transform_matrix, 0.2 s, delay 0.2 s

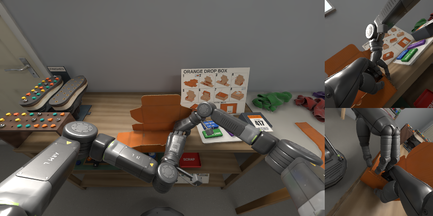R 467 -100 821, 0 -1 -100, -9 100 -1, 3, tips 15 35 123, 20 53 124, 3 53 123, -12 54 120, -29 52 109. L 407 -89 875, 55 -20 -81, -76 27 -59, 18, tips 15 -33 124, 21 -65 126, 4 -66 125, -13 -66 122, -27 -68 109. Base. Head 0 42. Camera 88 -1 1409, 73 0 -69, 0 -100 0
right matrix: -0.996 -0.092 0.000 0.467 -0.092 0.996 -0.013 -0.100 0.001 -0.013 -1.000 0.821; gripper: 0.003; thumb: 0.015 0.035 0.123; index: 0.020 0.053 0.124; middle: 0.003 0.053 0.123; ring: -0.012 0.054 0.120; little: -0.029 0.052 0.109
left matrix: -0.338 -0.763 0.552 0.407 -0.941 0.274 -0.198 -0.089 0.000 -0.586 -0.810 0.875; gripper: 0.018; thumb: 0.015 -0.033 0.124; index: 0.021 -0.065 0.126; middle: 0.004 -0.066 0.125; ring: -0.013 -0.066 0.122; little: -0.027 -0.068 0.109
base: 0.000 0.000 0.000
head: 0.002 0.731

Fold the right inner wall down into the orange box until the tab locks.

right matrix: -0.995 -0.095 -0.004 0.463 -0.095 0.995 -0.016 -0.101 0.005 -0.016 -1.000 0.815; gripper: 0.000; thumb: 0.016 0.065 0.109; index: 0.019 0.032 0.113; middle: 0.005 0.042 0.117; ring: -0.012 0.052 0.120; little: -0.028 0.052 0.109
left matrix: -0.341 -0.768 0.542 0.404 -0.940 0.279 -0.196 -0.084 -0.001 -0.577 -0.817 0.859; gripper: 0.022; thumb: 0.014 -0.029 0.124; middle: 0.004 -0.065 0.126; little: -0.028 -0.068 0.109
